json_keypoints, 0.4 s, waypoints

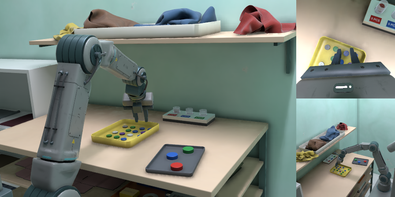R 645 103 49, 45 21 -87, 41 -91 0, 28. Base. Camera -459 -610 451, 83 51 -24, 51 -86 -6
{"arm": {"points": [590.8, 78.2, 152.7, 635.6, 124.7, 48.8, 655.1, 81.2, 48.7]}, "base": [0.0, 0.0, 0.000]}

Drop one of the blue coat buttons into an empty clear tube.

{"arm": {"points": [590.7, 77.8, 124.6, 635.2, 124.2, 20.5, 654.7, 80.7, 20.4]}, "base": [-0.2, 0.0, 0.000]}
